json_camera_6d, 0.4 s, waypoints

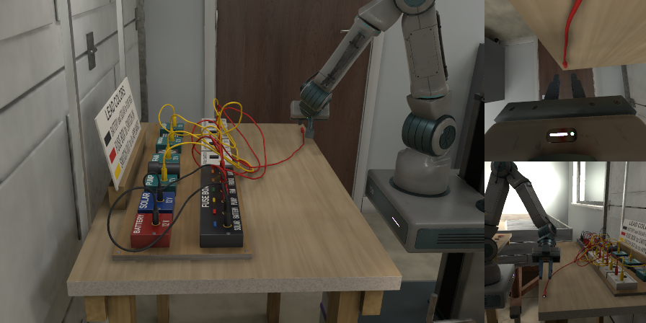R 201 -128 1547, 0 24 97, -100 -3 0, 22. Base. Camera 1266, 3 -93 -36
{"arm": {"position": [0.201, -0.128, 1.547], "rotation": [-0.025, 0.970, -0.240, -1.000, -0.025, 0.001], "gripper": 0.022}, "base": [0.000, 0.000, 0.000]}

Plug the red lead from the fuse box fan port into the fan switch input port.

{"arm": {"position": [0.199, -0.118, 1.595], "rotation": [-0.033, 0.970, -0.240, -0.999, -0.031, 0.012], "gripper": 0.022}, "base": [0.000, 0.000, 0.000]}
